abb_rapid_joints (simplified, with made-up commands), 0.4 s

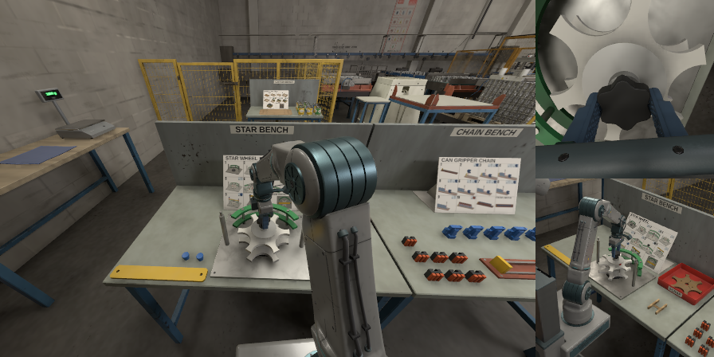R joints -20 19 -4 107 2 54 94, 507 128 156, 0 0 -100, -98 -18 0, 49. Torso joints 519. Base. Camera 12 145 688, 83 -6 -56, -7 -100 0
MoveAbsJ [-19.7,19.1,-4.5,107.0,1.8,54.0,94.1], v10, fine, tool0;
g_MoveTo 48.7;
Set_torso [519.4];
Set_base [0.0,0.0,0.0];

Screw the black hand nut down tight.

MoveAbsJ [-25.3,19.3,-11.6,106.9,4.8,54.3,139.3], v80, fine, tool0;
g_MoveTo 36.7;
